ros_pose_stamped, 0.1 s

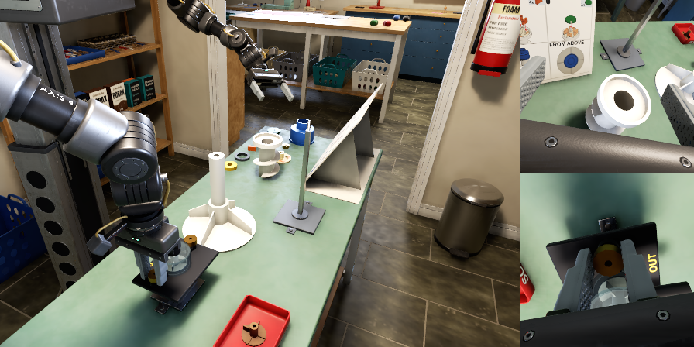R 393 -443 847, 0 0 -100, -96 28 0, 27. L 549 246 985, 53 -74 -41, -76 -63 17, 110. Base. Camera 649 -891 1356, -11 86 -51, 99 14 2
right_pose: {position: {x: 0.3926, y: -0.4435, z: 0.8465}, orientation: {x: 0.599, y: -0.801, z: 0.001, w: 0.000}}
right_gripper: {position: 0.0268}
left_pose: {position: {x: 0.5492, y: 0.2459, z: 0.9850}, orientation: {x: 0.779, y: -0.315, z: 0.456, w: 0.292}}
left_gripper: {position: 0.1100}
base: {forward: 0.0000, left: 0.0000, turn_left: 0.000}

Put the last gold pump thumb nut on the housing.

right_pose: {position: {x: 0.3911, y: -0.4422, z: 0.8454}, orientation: {x: 0.375, y: -0.927, z: 0.001, w: 0.001}}
right_gripper: {position: 0.0160}
left_pose: {position: {x: 0.5495, y: 0.2463, z: 0.9848}, orientation: {x: 0.779, y: -0.315, z: 0.456, w: 0.292}}
base: {forward: 0.0001, left: 0.0000, turn_left: 0.000}
